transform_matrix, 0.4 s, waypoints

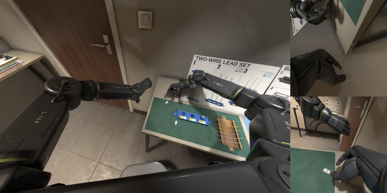R 526 -226 51, -33 36 -87, 69 72 3, 10, tips 12 24 105, 13 55 105, 5 37 62, -8 34 56, -18 33 50. L 648 -65 72, 87 15 -47, -19 98 -4, 8, tips 13 -24 104, 13 -53 105, 5 -37 62, -8 -34 55, -18 -33 50. Base. Camera 131 -10 554, 63 -7 -77, -11 -99 0
right matrix: -0.641 0.692 -0.333 0.526 0.591 0.722 0.360 -0.226 0.489 0.034 -0.871 0.051; gripper: 0.010; thumb: 0.012 0.024 0.105; index: 0.013 0.055 0.105; middle: 0.005 0.037 0.062; ring: -0.008 0.034 0.056; little: -0.018 0.033 0.050
left matrix: -0.458 -0.187 0.869 0.648 -0.124 0.982 0.146 -0.065 -0.880 -0.040 -0.473 0.072; gripper: 0.008; thumb: 0.013 -0.024 0.104; index: 0.013 -0.053 0.105; middle: 0.005 -0.037 0.062; ring: -0.008 -0.034 0.055; little: -0.018 -0.033 0.050
base: 0.000 0.000 0.000

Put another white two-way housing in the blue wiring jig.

right matrix: -0.645 0.685 -0.338 0.508 0.589 0.728 0.351 -0.205 0.487 0.027 -0.873 0.012; ring: -0.008 0.034 0.055; little: -0.018 0.033 0.051
left matrix: -0.458 -0.187 0.869 0.648 -0.123 0.982 0.146 -0.065 -0.880 -0.040 -0.473 0.072; middle: 0.005 -0.036 0.061
